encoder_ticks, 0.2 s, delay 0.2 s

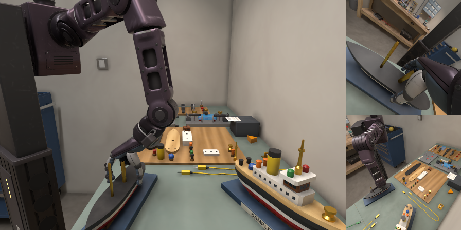R joints 37 104 -123 93 -36 47 5, -26 -459 71, -7 -2 -100, -40 92 1, 65, tips 13 0 104, 20 78 106, 5 77 106, -9 36 47, -18 35 43. Torso joints 806. Base. Camera -312 -830 357, 77 58 -26, 60 -80 -1
2464,3236,652,3105,1644,2587,2105,65,13,0,104,20,78,106,5,77,106,-9,36,47,-18,35,43,806,0,0,2048

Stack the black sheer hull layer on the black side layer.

2458,3250,665,3115,1633,2594,2111,69,13,-2,105,20,79,106,5,80,106,-8,33,54,-18,33,48,806,0,0,2048
